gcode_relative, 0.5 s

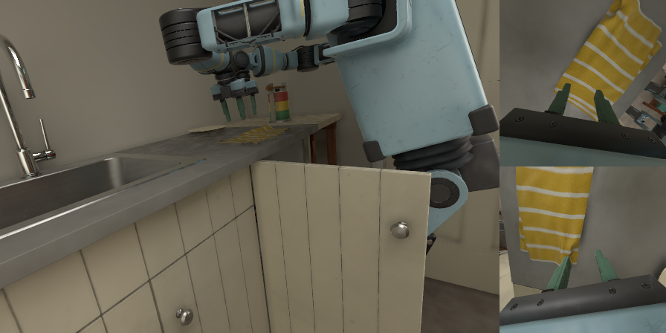R 534 -78 992, -14 10 -99, 93 36 -9, 45. L 477 85 994, 0 -20 -98, -93 -35 7, 45. Base. Camera -94 836 1064, 56 -78 -26, -83 -55 -12

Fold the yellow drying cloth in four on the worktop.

T1 G91 G1 X-1.3 Y15.1 Z-1.4 A1.5 B-3.8 C16.6 S50.5
T2 G91 G1 X-41.0 Y-12.3 Z-1.6 A-1.6 B-4.8 C17.2 S50.2
